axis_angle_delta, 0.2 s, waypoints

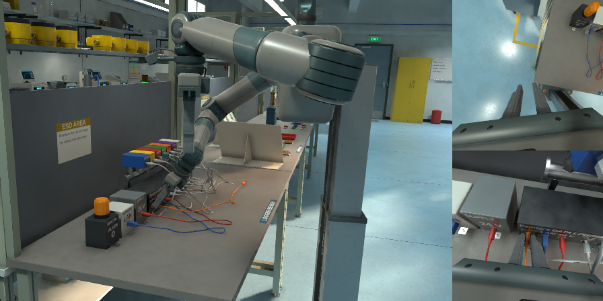R 579 -112 850, 55 -9 -83, -16 -99 0, 16. L 333 497 1219, 0 0 -100, 20 -98 0, 27. Base. Camera 151 1399 1405, 10 -97 -21, -99 -11 4

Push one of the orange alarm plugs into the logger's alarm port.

right position: 0.3 -0.1 0.0; rotation: -0.40 -0.92 0.02 0.8; gripper: 2.8
left position: 0.2 0.0 0.0
base: 0.0 0.0 0.0
